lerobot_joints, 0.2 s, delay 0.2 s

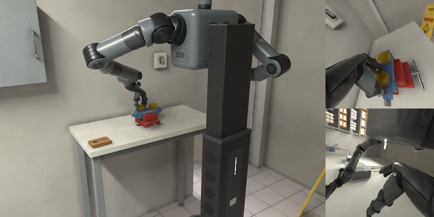R joints -58 13 -2 135 -53 72 20, 277 -130 1229, 83 54 -12, -34 66 67, 96, tips 17 -13 122, 29 106 123, 6 107 125, -18 107 121. L joints 41 61 -75 114 62 -33 -5, 463 87 970, -2 0 -100, -36 93 1, 44, tips 17 -17 123, 26 -77 125, 6 -77 125, -13 -40 66. Torso joints 863. Base. Camera -834 924 1420, 76 -59 -29, -62 -79 -1
{"right_j1.pos": -58.1, "right_j2.pos": 13.2, "right_j3.pos": -2.4, "right_j4.pos": 135.3, "right_j5.pos": -53.3, "right_j6.pos": 71.5, "right_j7.pos": 20.2, "right_grip.pos": 100, "right_thumb_x.pos": 16.9, "right_thumb_y.pos": -12.7, "right_thumb_z.pos": 121.9, "right_index_x.pos": 29.1, "right_index_y.pos": 106.0, "right_index_z.pos": 123.5, "right_middle_x.pos": 5.6, "right_middle_y.pos": 107.0, "right_middle_z.pos": 124.6, "right_ring_x.pos": -18.0, "right_ring_y.pos": 106.8, "right_ring_z.pos": 121.1, "left_j1.pos": 41.3, "left_j2.pos": 60.6, "left_j3.pos": -75.3, "left_j4.pos": 114.2, "left_j5.pos": 61.9, "left_j6.pos": -33.5, "left_j7.pos": -5.2, "left_grip.pos": 46, "left_thumb_x.pos": 16.8, "left_thumb_y.pos": -16.7, "left_thumb_z.pos": 123.5, "left_index_x.pos": 26.3, "left_index_y.pos": -77.4, "left_index_z.pos": 124.8, "left_middle_x.pos": 5.6, "left_middle_y.pos": -77.4, "left_middle_z.pos": 124.8, "left_ring_x.pos": -13.1, "left_ring_y.pos": -40.4, "left_ring_z.pos": 66.3, "t1.pos": 863.0, "forward.pos": 0.0, "left.pos": 0.0, "turn_left.pos": 0.0}

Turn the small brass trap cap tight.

{"right_j1.pos": -58.1, "right_j2.pos": 13.2, "right_j3.pos": -2.3, "right_j4.pos": 135.3, "right_j5.pos": -53.2, "right_j6.pos": 71.5, "right_j7.pos": 20.2, "right_grip.pos": 100, "right_thumb_x.pos": 16.8, "right_thumb_y.pos": -12.7, "right_thumb_z.pos": 121.9, "right_index_x.pos": 29.1, "right_index_y.pos": 105.9, "right_index_z.pos": 123.5, "right_middle_x.pos": 5.6, "right_middle_y.pos": 107.0, "right_middle_z.pos": 124.6, "right_ring_x.pos": -18.0, "right_ring_y.pos": 106.8, "right_ring_z.pos": 121.1, "left_j1.pos": 17.1, "left_j2.pos": 49.7, "left_j3.pos": -60.4, "left_j4.pos": 117.7, "left_j5.pos": 11.5, "left_j6.pos": -53.0, "left_j7.pos": 48.9, "left_grip.pos": 46, "left_thumb_x.pos": 16.9, "left_thumb_y.pos": -16.5, "left_thumb_z.pos": 123.5, "left_index_x.pos": 26.0, "left_index_y.pos": -77.1, "left_index_z.pos": 124.6, "left_middle_x.pos": 5.6, "left_middle_y.pos": -77.8, "left_middle_z.pos": 124.8, "left_ring_x.pos": -13.2, "left_ring_y.pos": -40.4, "left_ring_z.pos": 66.4, "t1.pos": 863.0, "forward.pos": 0.0, "left.pos": 0.1, "turn_left.pos": 0.0}
